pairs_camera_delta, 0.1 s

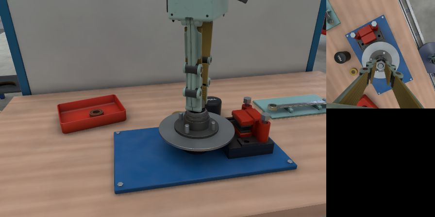R 72 -26 573, 2 89 45, -42 42 -81, 28. Camera 372, -3 -90 -44

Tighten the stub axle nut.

position x=+0 y=+0 z=-1 rotation rx=+0.5 ry=+17.9 rz=+8.9 grip=-28
